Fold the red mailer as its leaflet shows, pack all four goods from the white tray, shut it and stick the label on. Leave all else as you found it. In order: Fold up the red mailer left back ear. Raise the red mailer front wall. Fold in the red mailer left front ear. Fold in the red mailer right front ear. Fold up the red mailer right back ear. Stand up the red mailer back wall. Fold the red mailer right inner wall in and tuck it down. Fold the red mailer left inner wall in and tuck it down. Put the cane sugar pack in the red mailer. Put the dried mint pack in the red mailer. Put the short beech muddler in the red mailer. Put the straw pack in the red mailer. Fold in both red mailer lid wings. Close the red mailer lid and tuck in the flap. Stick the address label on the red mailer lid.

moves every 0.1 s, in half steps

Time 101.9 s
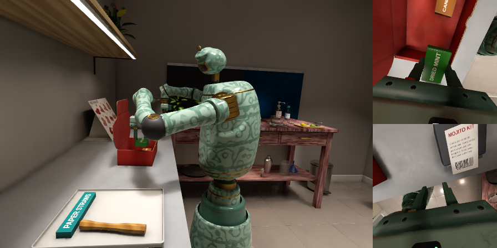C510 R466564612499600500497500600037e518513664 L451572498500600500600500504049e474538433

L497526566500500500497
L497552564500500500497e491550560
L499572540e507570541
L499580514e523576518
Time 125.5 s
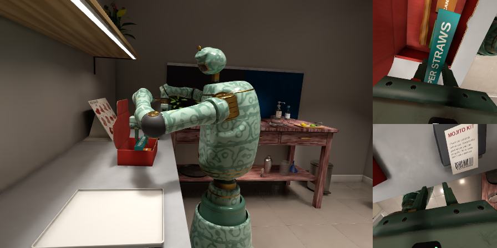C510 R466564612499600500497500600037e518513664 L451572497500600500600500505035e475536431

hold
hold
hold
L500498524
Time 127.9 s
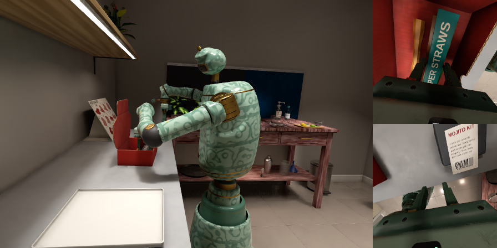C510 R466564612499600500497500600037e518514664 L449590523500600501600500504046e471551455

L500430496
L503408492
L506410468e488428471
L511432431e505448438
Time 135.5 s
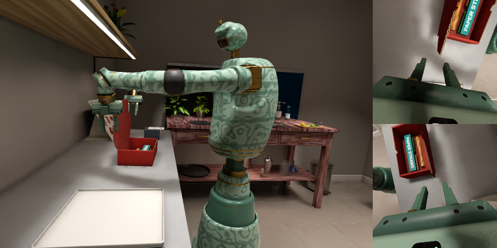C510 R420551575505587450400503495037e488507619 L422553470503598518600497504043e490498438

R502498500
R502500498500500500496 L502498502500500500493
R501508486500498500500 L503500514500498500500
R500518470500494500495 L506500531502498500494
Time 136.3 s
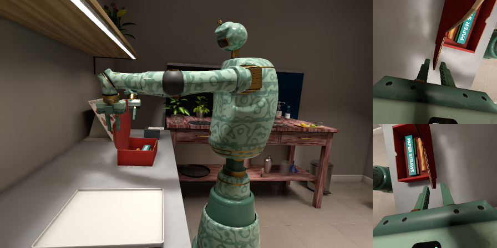C510 R420557566508586450401503489014e486509613 L423553479501598519600498506012e489498440

R501508486 L503498512
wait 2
L502500506
hold
R504502494500502500500 L502500506500498500500
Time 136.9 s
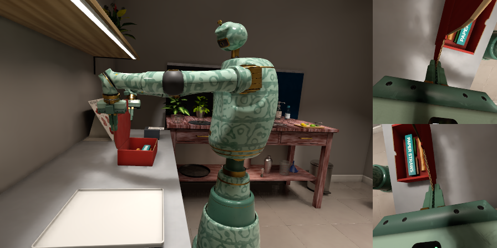C510 R420557566508587451401503488002e486509611 L424553479501598519600497507002e489498440

R508502495500512500500 L506500506500490500500
R514502495500522500500 L511500507500478500500
R523500494500538500500 L519500510500464500500
R531500490500550502500e542512578 L525500510500450500500
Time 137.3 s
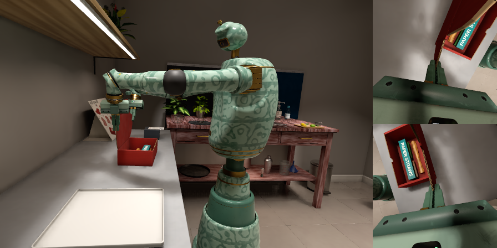C510 R423557566497587452401502510002e490511620 L426553480496598518596498527002e491498436

R537502487500560504500e548506578 L531500514500440500500e515482463
R539502483498568504500 L533500519502436502500
R540504479498570506500 L532502521502434502500
R540506475497570508500 L532502523504434504500
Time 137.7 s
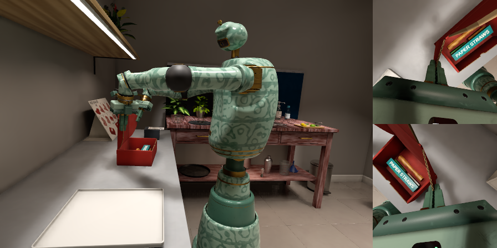C510 R431557563470587460418498557002e499512634 L432553483485598514573501568002e495495428

R540508471495570510500 L532504525504432506500
R537510469493568510500 L532506527506432506500
R533510468493566511500 L528506526507436509500
R529512468491564511500 L524506526507438509500
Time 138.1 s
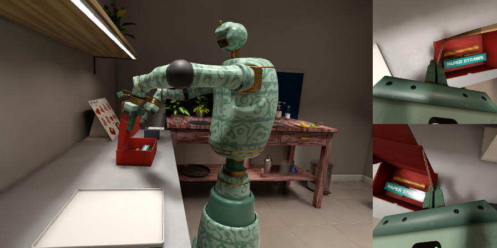C510 R438558557446581478457495590002e501515635 L438554488472596507533503594002e496492426

R522512470491560513500 L522508526509442511500
R518514471491556513500 L518508523511446511500
R514512475491548511500 L514506521511454511500
R512512481491540511500 L513506517509464511500
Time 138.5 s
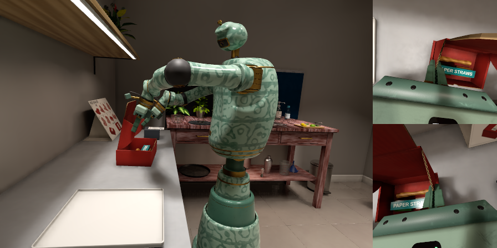C510 R441560552434575495491498600002e497523625 L441556493462593500499500600002e494491430

R515518487493530517500 L517512511509474517500
R519524493494520528500 L523518508506482527500
R520530500495510534500 L528524504503490532500
R520532504499504536500 L528526502503496534500
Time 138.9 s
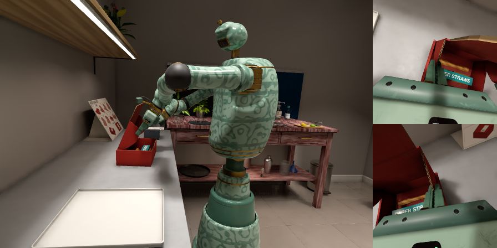C510 R444564550421561501505504600002e500531621 L445560494446584496486495599002e494494430

R520536506501500538500e528532506 L528530500501500536500
R520536506503500540500e526528504 L526532500501504538500
R515536507503498538500e522524502 L522532500499506536500
R511532509505496533500 L518528497498506532500e508546503
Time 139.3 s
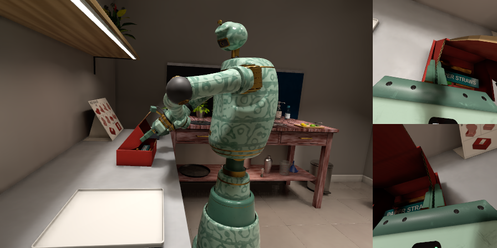C510 R448571551406533499500504600002e505537622 L450568494423563496490495599002e495505430

R507526509504496524500 L514522497498504526500e506536502
R506520506503498516500 L510514499499504518514
R504512504501500508500
R502506504502502502500
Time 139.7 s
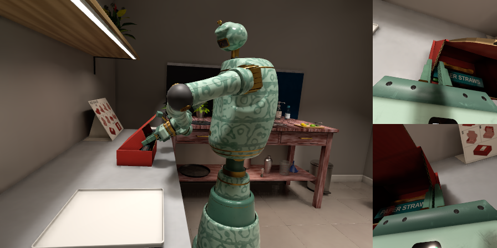C510 R449574551403523497498502600002e507539622 L452570494416554496493495600016e496511431

hold
L504498500
L522486502e515520487
L538474497498504500508e522520476
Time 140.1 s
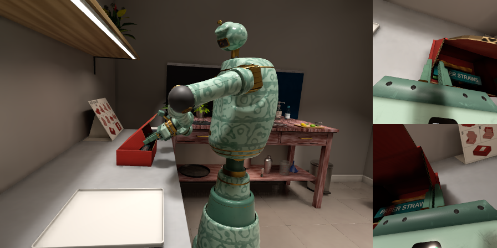C510 R449574551403523497498502600002e507539622 L455568494416555497493495600024e497512429

L537468467490516493500
L525468438481532484507
L510464427472546478500
L501456432466556471505
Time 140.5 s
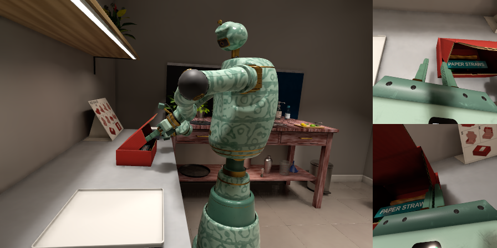C510 R449574551403522498498502600002e507539622 L459561482425565508519510598036e506500414

L497440460462562469500
L497424490462566467504e534386477
L498418506462564467500e515390507
L495416512462564467506e502396526
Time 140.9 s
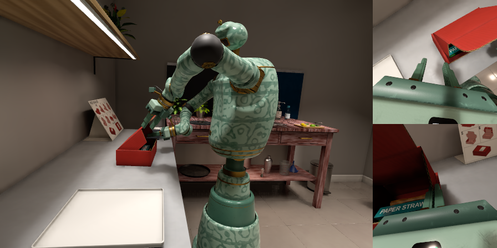C510 R449574551403522498498502600002e507539622 L459546479449584518564523573046e514476407

L490422521462564467500
L481430539462564469506
L469452568464562469500
L456476597466558471505
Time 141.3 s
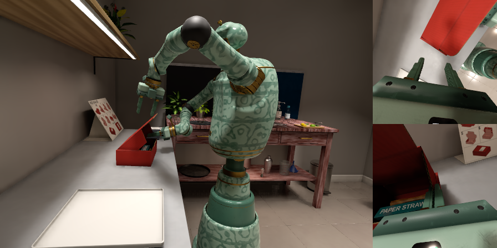C510 R449574551403522498498501600002e507539622 L455534487474596513591520536052e506460422

L453496619472548476500
L460508629479538482500
L476520627489522489500
L489526615494510496500
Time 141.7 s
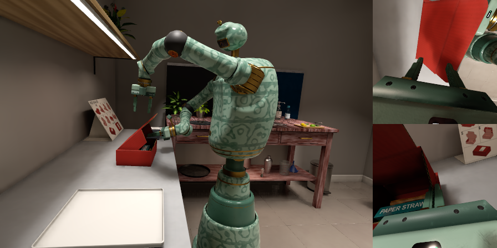C510 R449574551403522498498502600002e507539622 L446535513491600502599508506057e491463454

L495524592
L497520566e493514564
L499512534
L499502512
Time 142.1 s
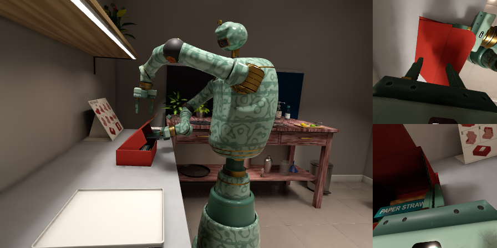C510 R449574551403523498498502600002e507539622 L446539528492600501600508504057e488467469

hold
hold
L500500498
hold
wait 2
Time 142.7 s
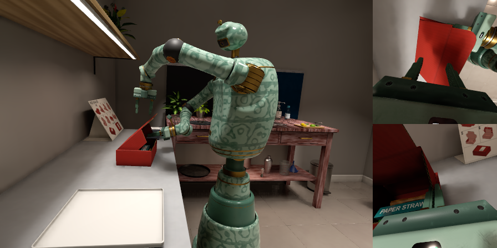C510 R449574551403523498498502600002e507539622 L445539528491600501600508505057e488467469

L508508501
L514518501498502502500
L520522502
L522522502
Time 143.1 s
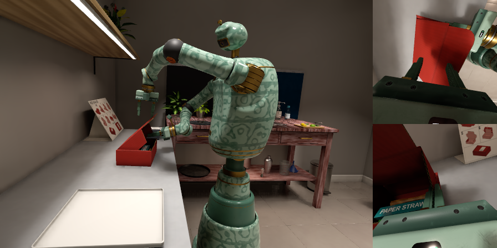C510 R449574551403522498498502600002e507539622 L448543528490600501599509504057e488467468

L520520500
L518518499
L516522499
L516528501500500498500
